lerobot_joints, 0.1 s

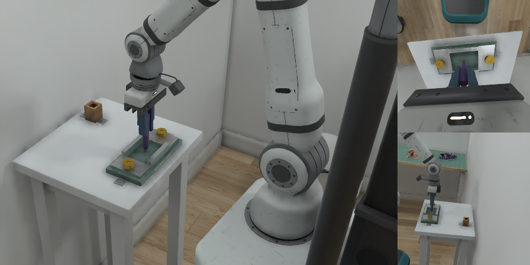R joints 0 9 129 -1 42 -5, 437 -1 89, 0 -1 -100, -10 99 -1, 15. Torso joints 404. Base. Camera -211 815 803, 43 -70 -57, -83 -55 5
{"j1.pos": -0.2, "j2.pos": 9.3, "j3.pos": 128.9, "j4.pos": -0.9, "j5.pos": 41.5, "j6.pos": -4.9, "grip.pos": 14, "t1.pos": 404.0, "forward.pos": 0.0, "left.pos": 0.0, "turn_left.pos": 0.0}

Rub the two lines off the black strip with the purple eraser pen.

{"j1.pos": -5.3, "j2.pos": 9.5, "j3.pos": 129.0, "j4.pos": 0.1, "j5.pos": 41.3, "j6.pos": -0.7, "grip.pos": 0, "t1.pos": 403.8, "forward.pos": 0.1, "left.pos": 0.0, "turn_left.pos": 0.0}
